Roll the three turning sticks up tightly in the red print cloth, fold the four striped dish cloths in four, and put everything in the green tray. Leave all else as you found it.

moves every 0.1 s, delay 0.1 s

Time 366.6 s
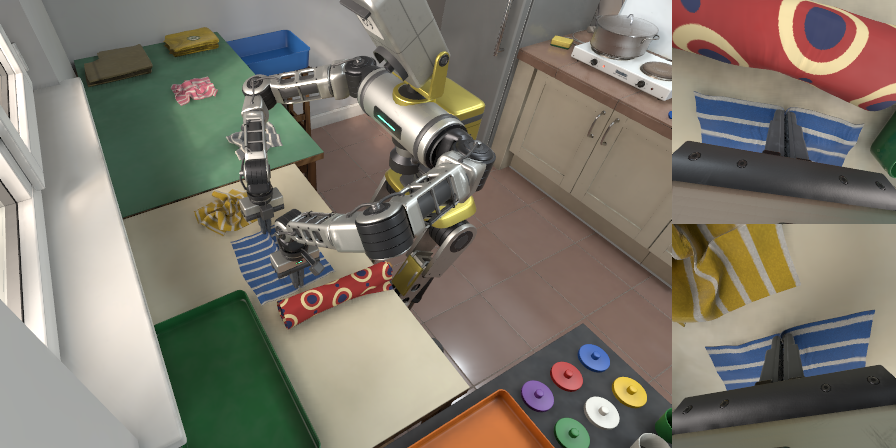C546 R454729464499600499588501548003e450659534 L479729415499600499412499452003e525636375

R495470497499500503500 L496470497499500503500
R494470497498500503500 L494470496498500503500e507480499
R492473496498500504500 L492473496498500504500e505482501
R488475493497500505500 L488475494497500504500
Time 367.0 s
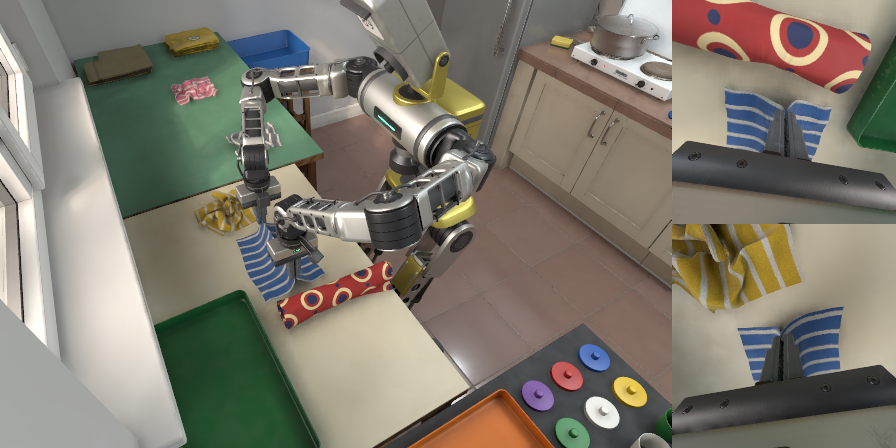C546 R451717462494600497588507548003e450654535 L477717414494600497413493452003e528628374

R483475490497500505500 L483476490497500505500
R478476488497500506500 L478476488497500506500
R476477486497500506500 L476477486496500506500
R476479486497500506500 L476479487496500506500
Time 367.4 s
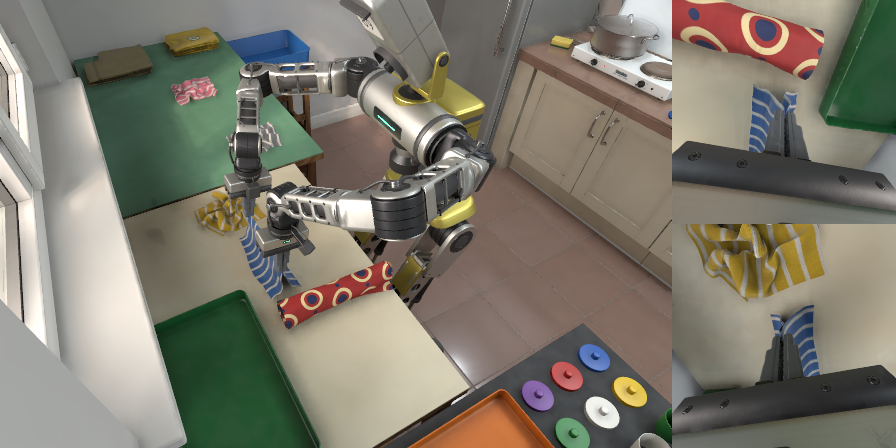C546 R443707457486599492587516547003e449650534 L468707409486599492414484452003e530624375

R478482488496500506500e499489495 L478482488497500506500e500491504
R483487491496500506500 L483487490497500506500
R488491494497500506500 L489491494497500506500
R494496497498500504500 L495496497498500504500
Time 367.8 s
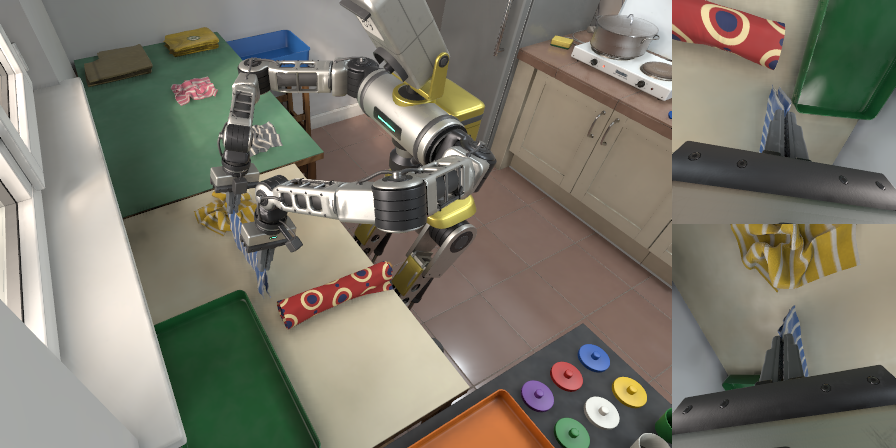C546 R435701453477597487585526546003e449646532 L461700405477597487415474453003e530621376

R498499499
R500500500
R500500500
hold
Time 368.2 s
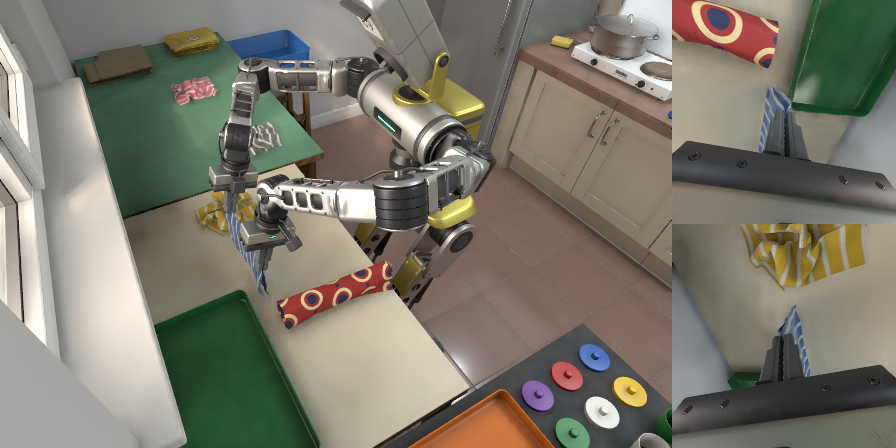C546 R435700453476596487584528546003e449646532 L461700405476596487416473454003e530621376

hold
hold
hold
hold
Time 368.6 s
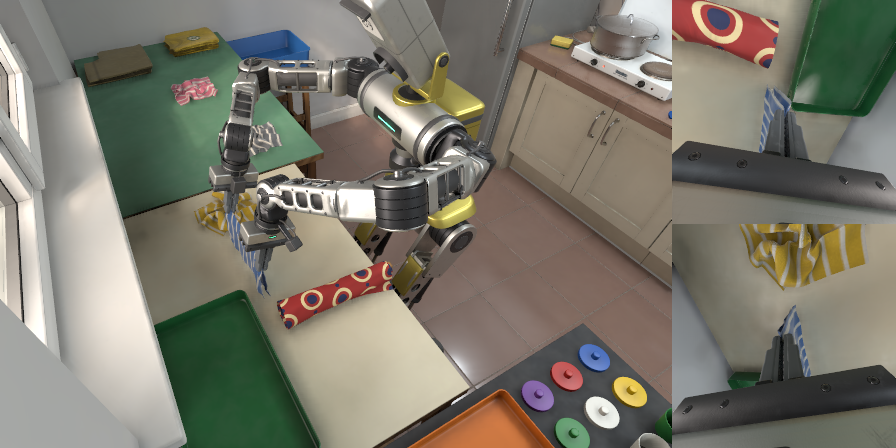C546 R435700453476596487584528546003e449646532 L461700405476596487416473454003e530621376

hold
hold
hold
hold
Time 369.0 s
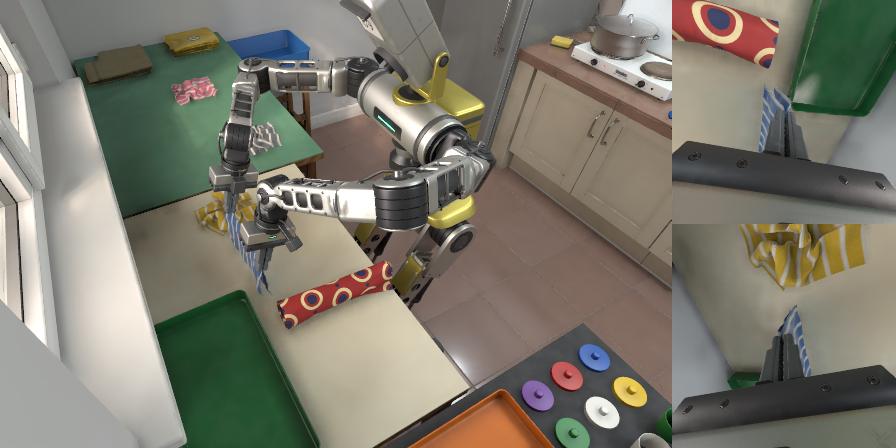C546 R435700453476596487584527546003e449646532 L461700405476596487416473454003e530621376

hold
hold
hold
hold
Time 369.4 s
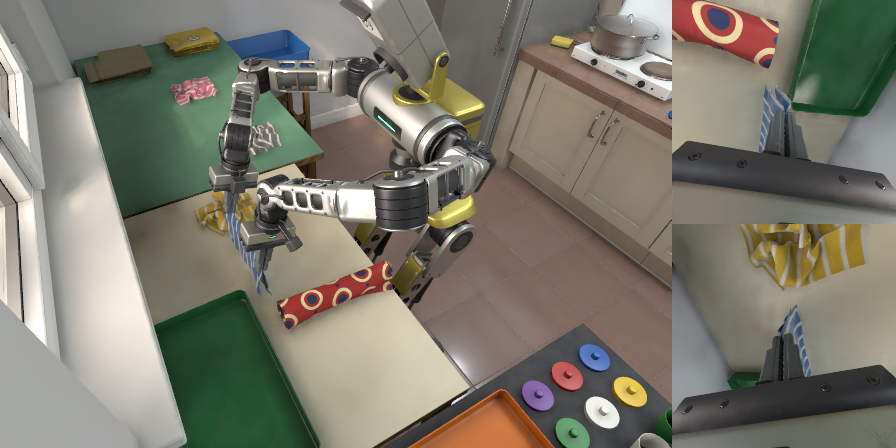C546 R435700453476596487584527546003e449646532 L461700405476596487416473454003e530621376

hold
R502503501499500502500 L502503501498500502500
R505507503498500504500 L505507503497500504500
R509509505498500504500 L509509506498500504500
R512509506497500504500 L512509507498500504500
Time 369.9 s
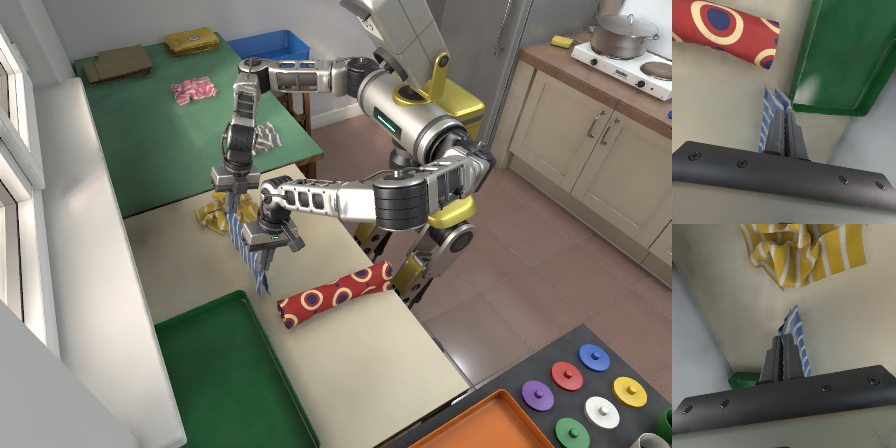C546 R436702454472595485583531546003e449647534 L462702406473595484417469454003e530621375

R515509508497500504500 L515508508498500505500
R517507510498500505500 L517506509497500505500
R519505511498500505500 L519505511497500504500
R520505511497500504500 L520505511497500504500
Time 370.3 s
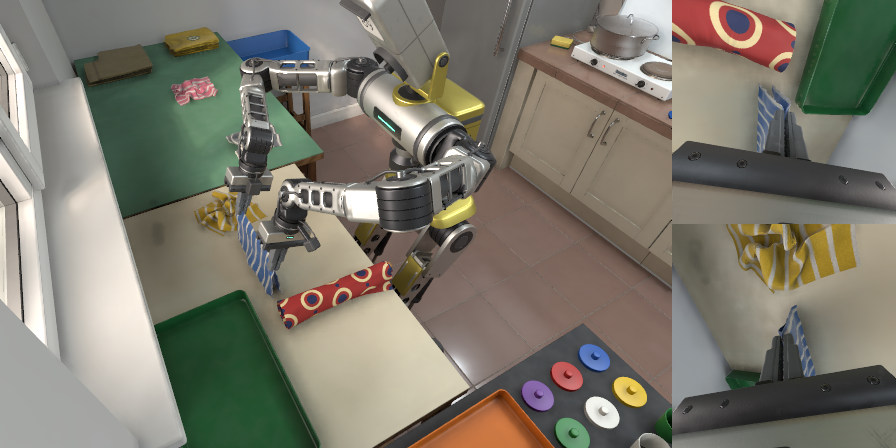C546 R443705457466592482581539544003e450649539 L469705410466592481419461456003e532620375

R520506512497500504500 L520506512498500505500e500497501
R520507511498500504500 L520507511498500505500
R519509510498500504500 L519509510498500503500
R517512510498500504500 L517511510498500503500
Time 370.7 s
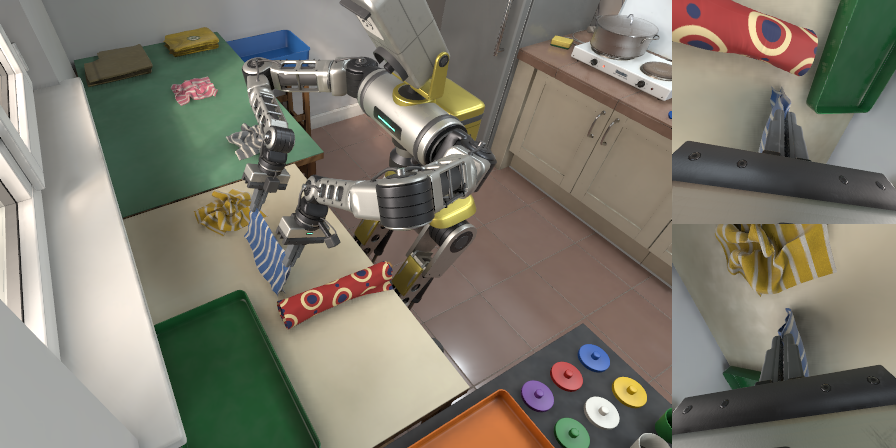C546 R451708462460589478578545543003e450652542 L477708414460589478422454457003e531620375

R516514510499500503500 L516514510498500503500
R516516509499500503500 L516516509498500503500
R515517508498500503500 L516518508498500503500
R515518508498500503500e502511500 L515518508498500503500
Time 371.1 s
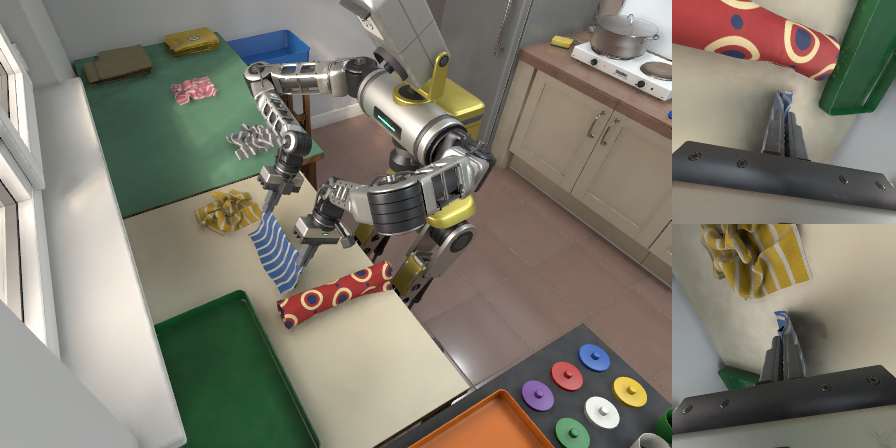C546 R458714466456586476576550542003e451657544 L484714418456586476424450458003e527626376

R514517508499500503500 L514517508498500503500
R514516507499500503500 L514516507498500503500e491523502
R513516507499500502500 L513515507e495528499
R513516507499500502500 L513515507499500502500e495528501
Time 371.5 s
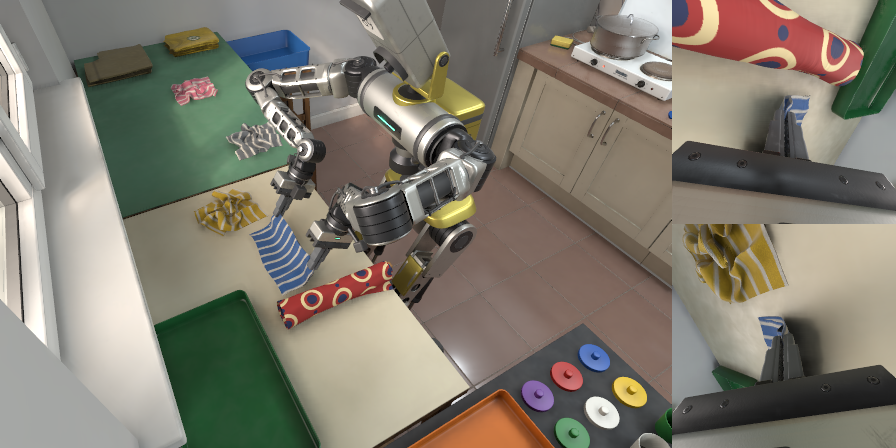C546 R464722469452584474573555540003e452663543 L491721421452584473426445460003e523636377

R513515507499500502500 L513515507499500502500
R512514507499500502500 L512514507499500502500e495524503
R509511506498500502500e502507499 L509511505499500502500e498524501
R507508504e502506500 L507508504499500502500e501520500
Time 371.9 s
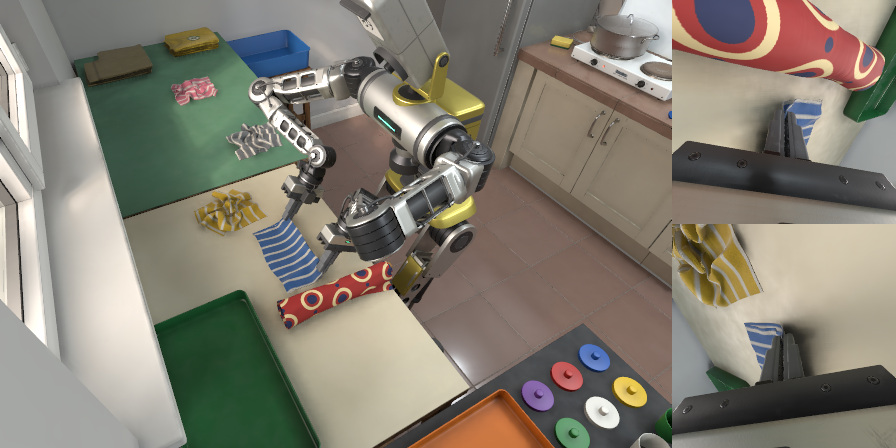C546 R470728472450582473572557539003e453668542 L496727424450582472428443460003e521646378

R503503501499500501500e502505500
R501501500
hold
hold
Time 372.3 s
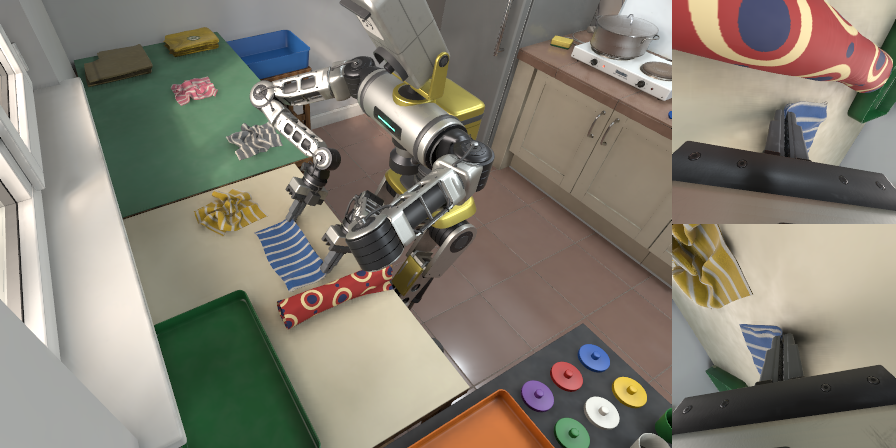C546 R471729473449581471571559538003e454669542 L497729425449581472429442461003e521649378

R500500501500500500512 L501500500500500500512
R501499501 L502499500
R503498502 L503498501
R505497503 L505497503
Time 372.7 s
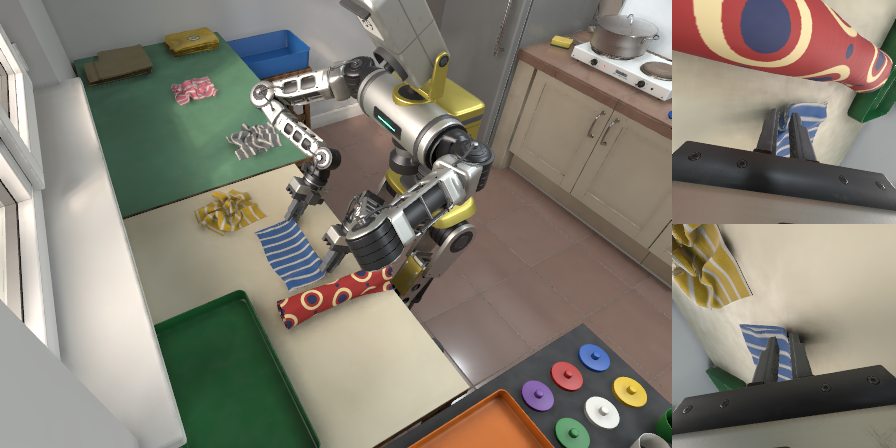C546 R471729473449581471571559538015e454669543 L498728425449581472429442461015e521649378

R509496505 L509496505
R511494506 L511494507
R510491504 L510489506
R504493502 L507486504
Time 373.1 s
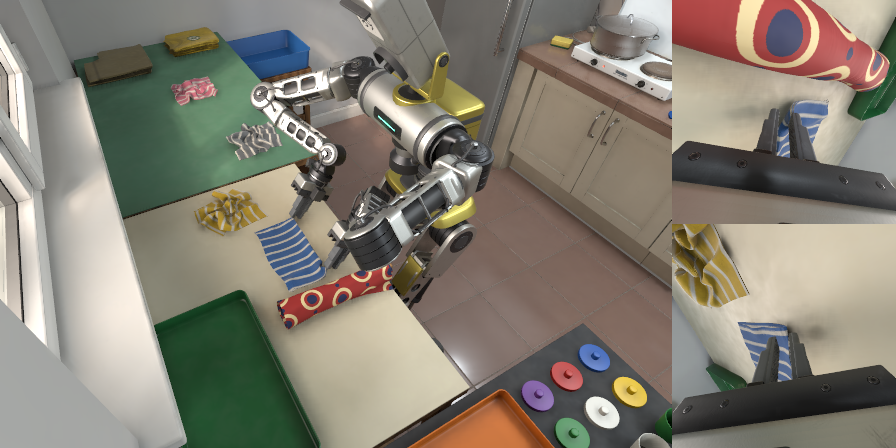C546 R476726475449581471571559539015e454670542 L502725428449581472429442461015e521649379

L503490502
hold
R500500500501500500500 L500500500
hold
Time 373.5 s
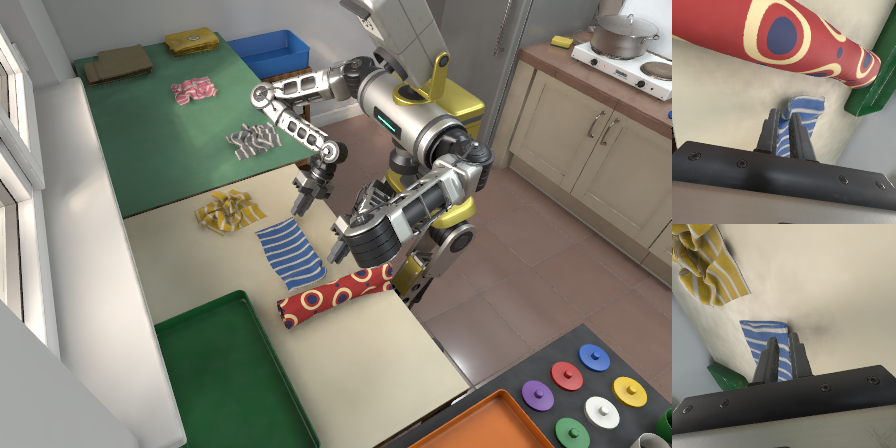C546 R476725475449581472571559539015e454670542 L503723428449581472429442461015e520648379

hold
R497496501500505495503 L498497501504494498503
R493492503500509490504 L495494501509488496504
R488487506500511488500 L492491502512486496500
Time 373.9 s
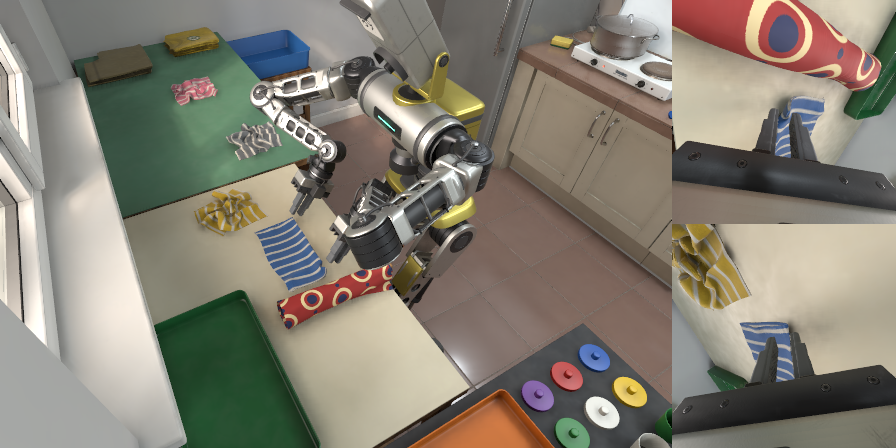C546 R474724476453585475577553534019e454668544 L502722428454584473431446451019e522647377

R485483507500511488500 L489488503512486496500
R483481508500511488500 L487487503511486496500
R481483510500511488504 L486489503511485496504
R481487510500511489500 L487493504510485496500e502497497
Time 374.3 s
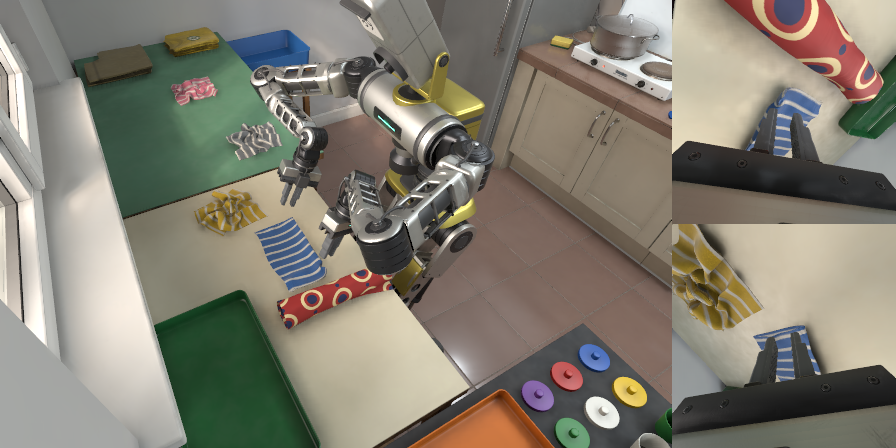C546 R467716479465592482590538520023e455659554 L497717430464591479441460430023e526645373

R482492510500512490500 L488497505509484497500e498500501
R481495512500513492500 L488500506507483497500e494503504
R480497514501514494500 L487501507506483497504e492507507
R478497515501514495500 L485500508506483497500e491507509
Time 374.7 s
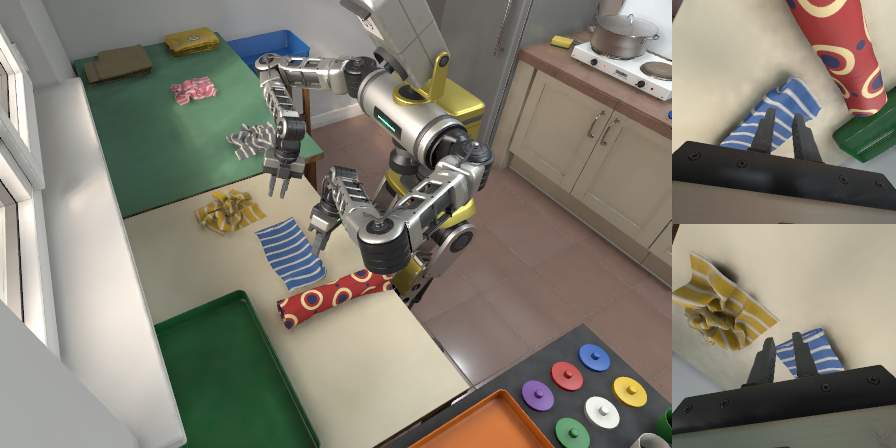C546 R459714485474596488596527502023e457655561 L491716432474595482459472413027e524646375

R477497516500514495503 L485501508506482497500e491507509
R476497518500514495500 L485502508505482497500e490506510
R475498519501514494500 L485502509505482498503e490507511
R475498519501514494500 L484501510506482498500e491506510
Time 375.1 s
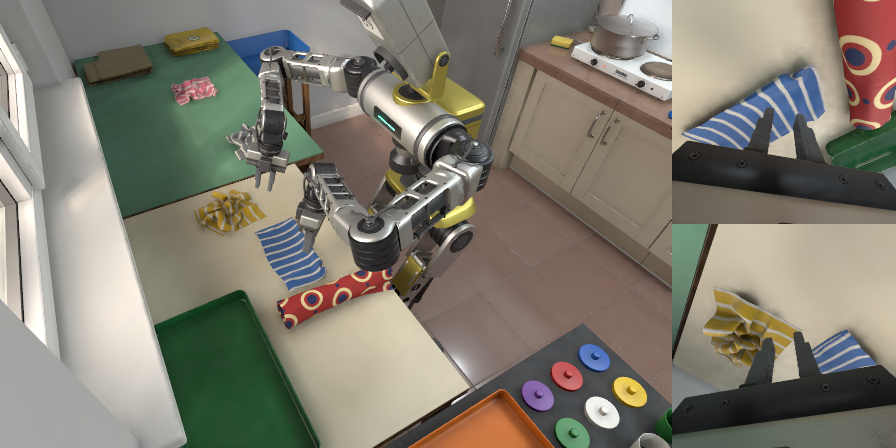C546 R449712492480598493597519482026e460653568 L485717436483597484483481403030e520649379

R476498518500514495500 L484501509506483497500
R477498518500514495500 L486502509505483497500
R478498517500514495503 L487502508505482497503
R480498515501514494500 L487501508506482497500
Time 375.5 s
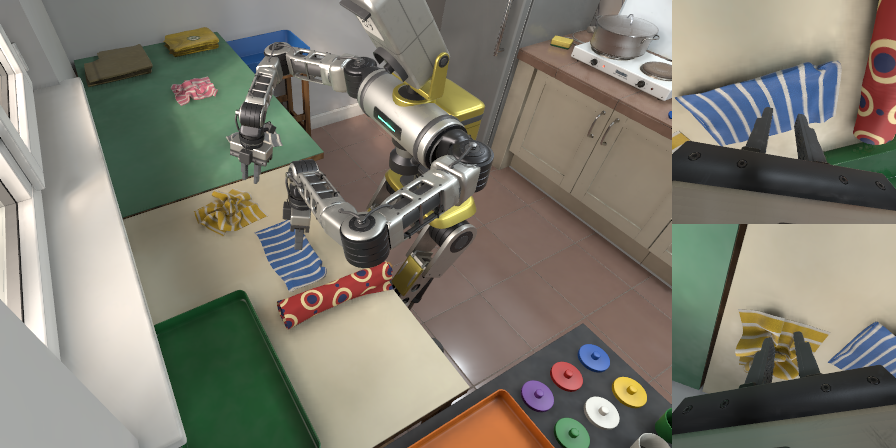C546 R439711500487599497592511462029e463652572 L479717440491599488508489401033e517652383

R482499514501514494500 L488501507506483498500
R484499512500514495500 L490501506505483498500
R488499510500514495500 L493501505505482497503
R491499507501514495500e498496498 L495501504506482497500
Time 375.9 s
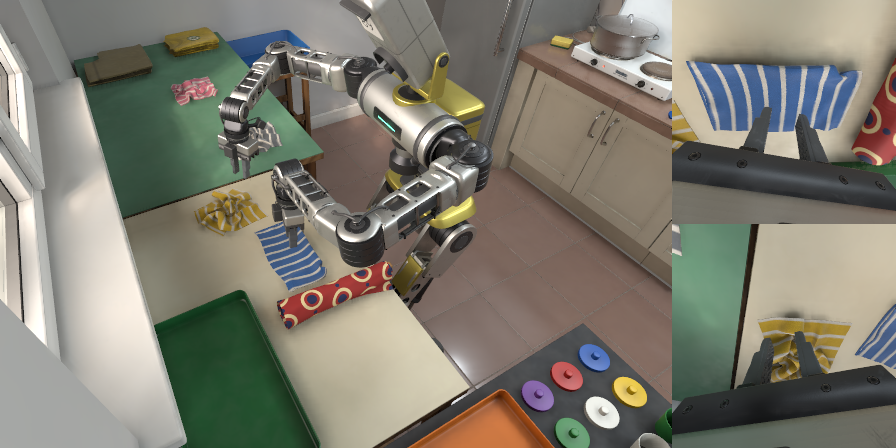C546 R432711505495600499583504444029e463651572 L474718443497600495534496406036e515655386

R494500504501513495500 L497501502506484498500
R498500502500508497500 L498500500503490499500
R500500501500503499500 L499500501501496499500
L500500501
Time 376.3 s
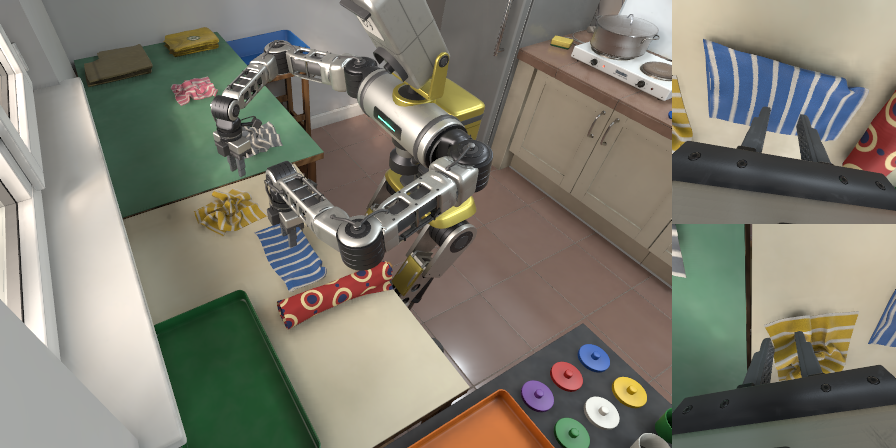C546 R431711506500600500575500434029e463651571 L473718443500600500548500412036e516657386

hold
hold
hold
L498508497500502500500
L496517495500504500500
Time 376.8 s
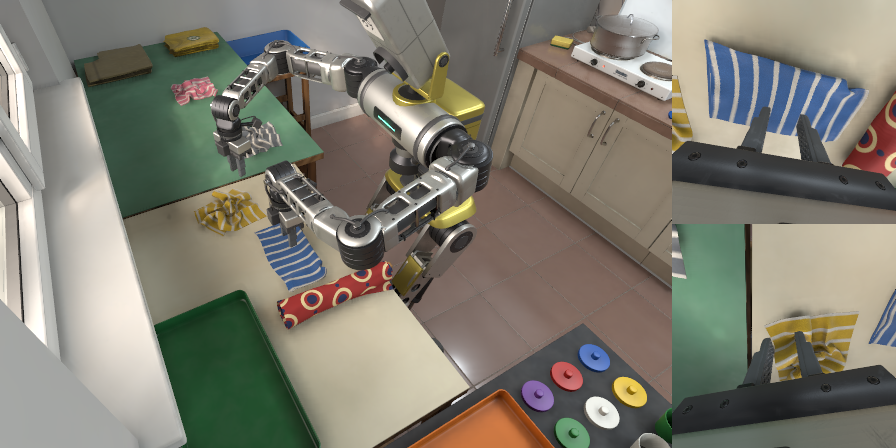C546 R431711506500600500575500434029e463651571 L473719443501600500547500412036e516657386

L497523496
L499524499
L501521500e500506502
L500516500e500504502
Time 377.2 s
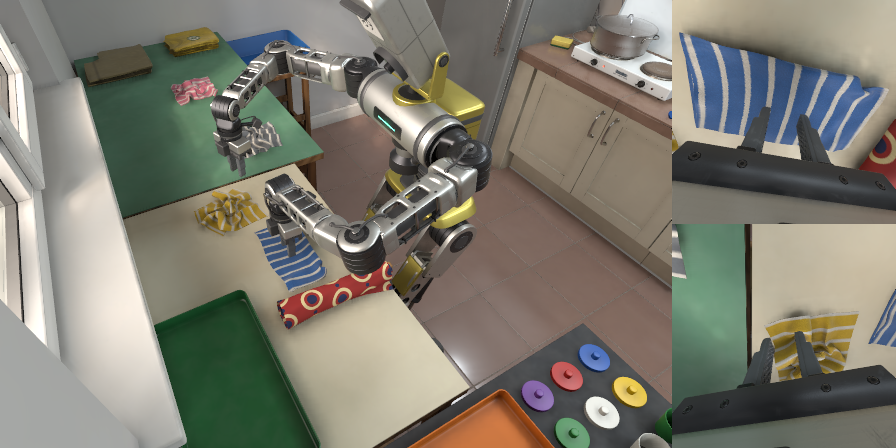C546 R431711506500600500575500434029e462651571 L472729442501600500545500411036e516661387

L500510500
L500507500
L500504500
hold
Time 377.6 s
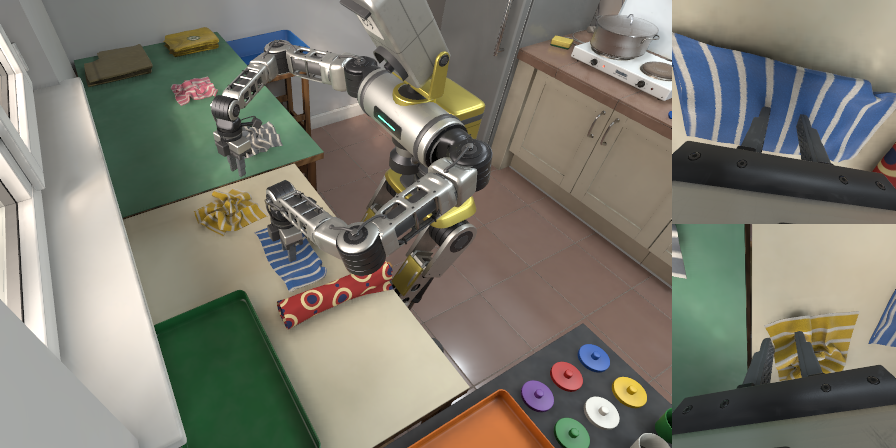C546 R431711506500600500575500434029e463650571 L472732442501600500545500411036e517663387

L500503499500500500496
hold
L501503500
hold
hold
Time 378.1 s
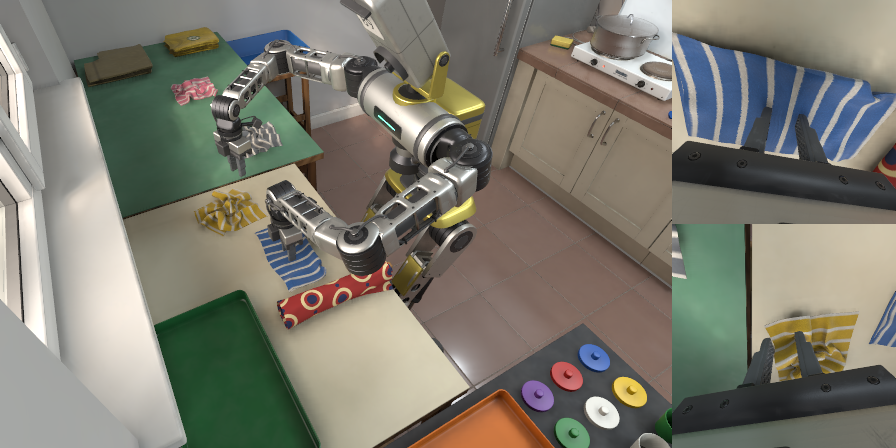C546 R431711506500600500575500434029e463650571 L472732442500600500545500411032e517663387

L501502500500500500497
L501503500500500500497
L502503500
L502502500500500499496
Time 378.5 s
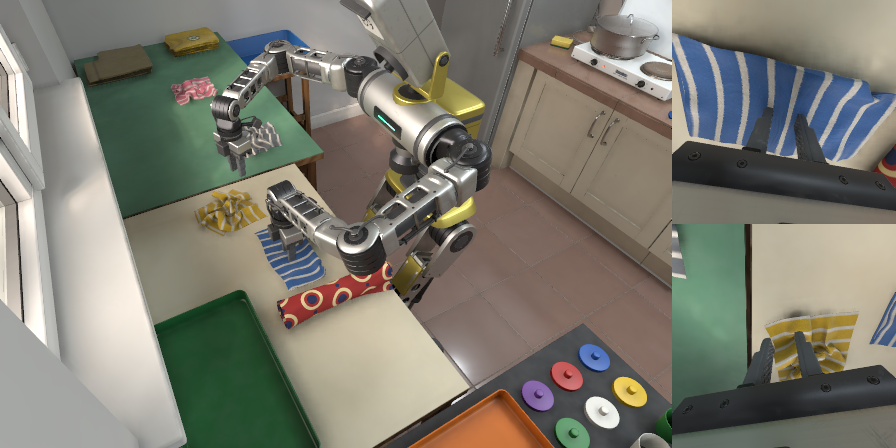C546 R431711506500600500575500434029e463650571 L472732442500600500545500411029e517663387

hold
L501503500
hold
L502503500500500500496
hold
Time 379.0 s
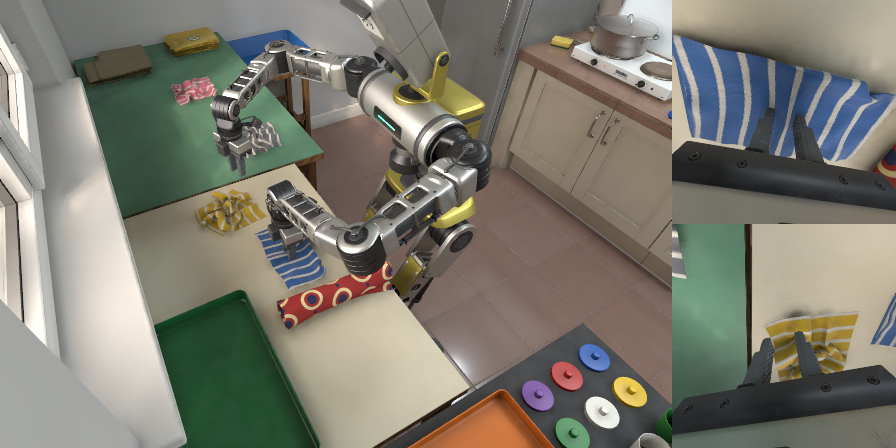C546 R431711506500600500575500434029e463650571 L473732442500600500545500411022e517663387

L502503501
hold
L502503501500500499497
L502503500500500499497
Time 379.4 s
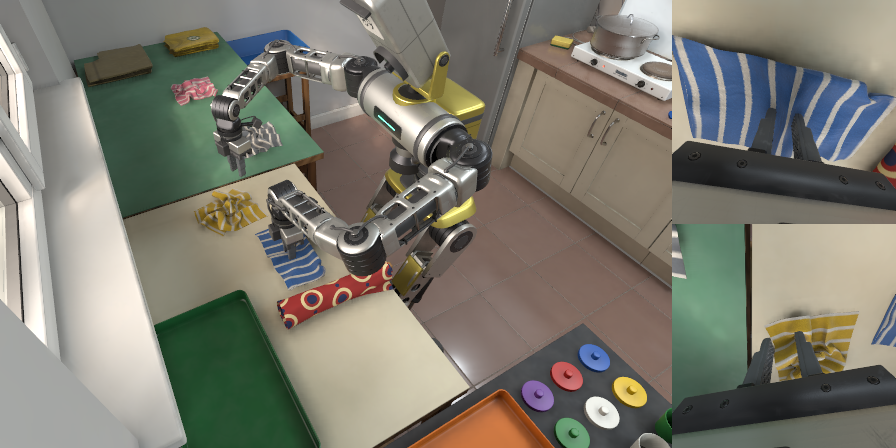C546 R431711506500600500575500434029e463650571 L473732442500600500545500411019e517663387

L502503500
hold
L502503500500500500495
hold
L502503500
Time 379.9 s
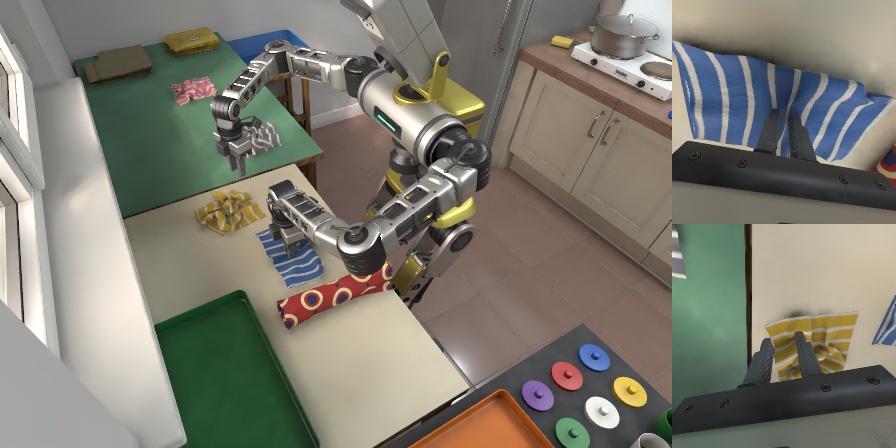C546 R431711506500600500575500434029e463650571 L473732442500600500545500411014e517663387

hold
L502503501500500499497
hold
L502503501
